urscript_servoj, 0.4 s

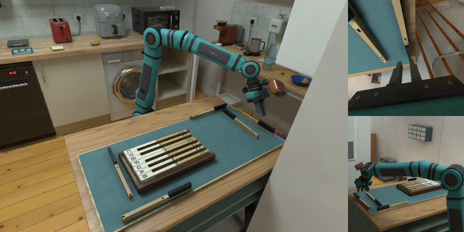R joints -39 6 96 -20 48 35, 695 439 971, 55 12 -83, -22 98 0, 20. Camera 1342 -302 1520, -77 32 -55, 36 93 4
servoj([-0.6779, 0.1061, 1.6703, -0.3421, 0.8441, 0.6168])
rq_move(210)

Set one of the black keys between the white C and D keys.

servoj([-0.6949, 0.1186, 1.6901, -0.3595, 0.8218, 0.6585])
